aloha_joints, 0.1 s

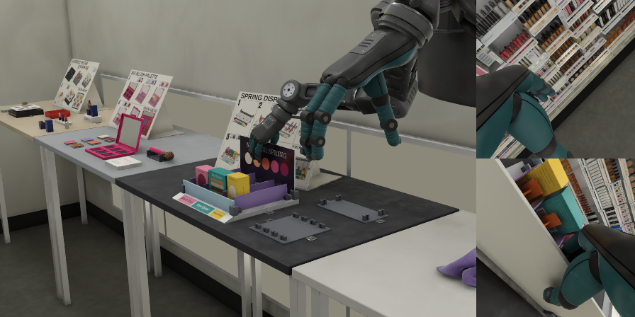R joints -34 36 66 71 72 -62 -96, 144 -836 117, -1 -47 -88, 95 26 -15, 17, tips 15 31 125, 23 63 125, 6 62 126, -10 41 67. L joints 33 61 -11 132 58 -98 42, 460 302 433, 0 0 -100, -100 0 0, 96, tips 15 12 123, 21 -106 124, 4 -106 125, -12 -107 122. Torso joints 531. Base. Camera 841 990 617, -31 -92 -25, -94 33 -4
[0.567, 1.071, -0.199, 2.306, 1.016, -1.706, 0.728, 1.00, 0.015, 0.012, 0.123, 0.021, -0.106, 0.124, 0.004, -0.106, 0.125, -0.012, -0.107, 0.122, -0.591, 0.624, 1.146, 1.232, 1.260, -1.079, -1.680, 0.18, 0.015, 0.031, 0.125, 0.023, 0.063, 0.125, 0.006, 0.062, 0.126, -0.010, 0.041, 0.067, 0.531, 0.000, 0.000, 0.000]

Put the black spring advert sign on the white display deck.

[0.566, 1.071, -0.199, 2.307, 1.016, -1.706, 0.728, 1.00, 0.015, 0.012, 0.123, 0.021, -0.106, 0.124, 0.004, -0.106, 0.125, -0.012, -0.107, 0.122, -0.607, 0.626, 1.165, 1.246, 1.265, -1.095, -1.672, 0.43, 0.015, 0.017, 0.125, 0.023, 0.077, 0.125, 0.006, 0.076, 0.126, -0.010, 0.041, 0.066, 0.531, 0.000, 0.000, 0.000]
